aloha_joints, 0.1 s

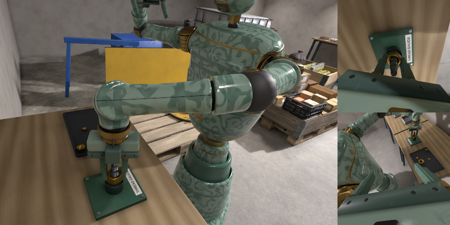R joints 77 71 -8 123 -78 113 -43, 301 -239 389, 13 77 -62, 98 -20 -4, 110. L joints 107 23 -110 60 -104 94 -109, 626 204 62, 0 1 -100, -91 42 0, 35. Torso joints 292. Camera 763 568 476, -53 -69 -50, -83 54 13
[1.859, 0.404, -1.917, 1.046, -1.821, 1.648, -1.906, 0.32, 1.347, 1.238, -0.138, 2.141, -1.359, 1.969, -0.746, 1.00, 0.292]

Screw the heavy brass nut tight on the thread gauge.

[1.869, 0.387, -1.940, 1.028, -1.804, 1.648, -2.218, 0.25, 1.345, 1.239, -0.137, 2.139, -1.360, 1.969, -0.749, 1.00, 0.292]
